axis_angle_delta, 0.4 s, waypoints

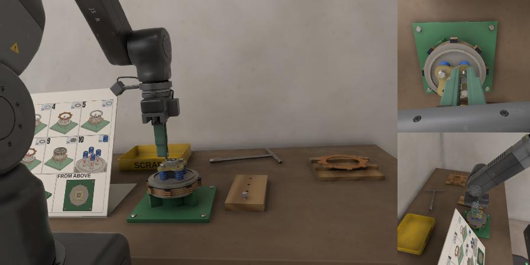R 455 -100 944, 0 0 -100, 100 8 0, 8. Base. Camera -218 -307 1128, 96 17 -21, 16 -98 -8

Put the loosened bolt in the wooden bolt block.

position: 0.3 -2.0 4.0; rotation: -0.01 0.00 -1.00 7.7; gripper: 0.1
base: 0.0 0.0 0.0
